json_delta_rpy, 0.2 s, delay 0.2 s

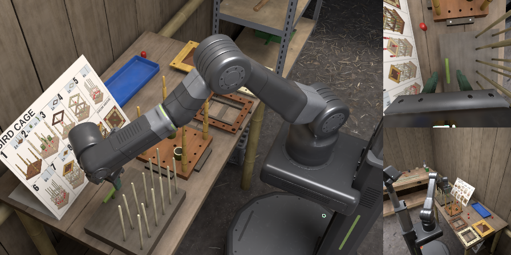R 523 420 83, 0 -18 -98, -100 0 0, 46. Base. Camera 10 929 1081, 30 -60 -75, -89 -45 0

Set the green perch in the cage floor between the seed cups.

{"arm": {"position": {"x": -0.5, "y": -0.9, "z": -3.2}, "grip": 0.23}}
